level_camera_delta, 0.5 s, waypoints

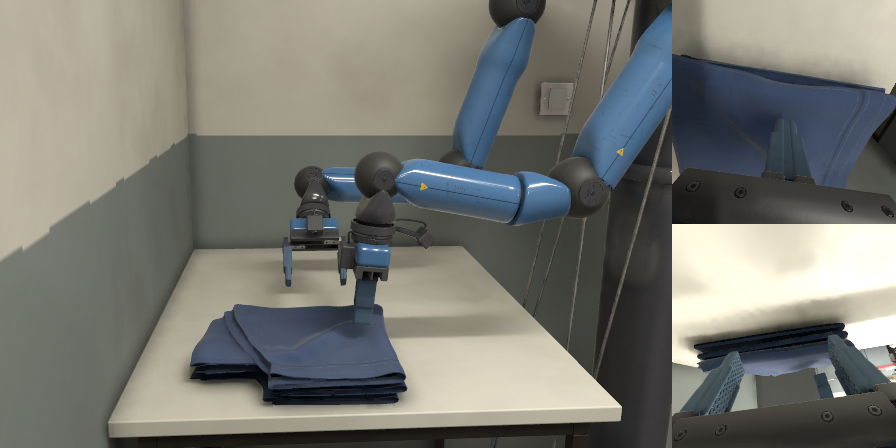R -36 389 1241, 6 69 -72, 100 0 8, 94. L 44 379 1008, -10 99 -1, 7 0 -100, 0. Base. Camera 466, 0 22 97, 100 -1 0

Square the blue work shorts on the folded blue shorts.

R500500500 L497530496501500499500 B500500500
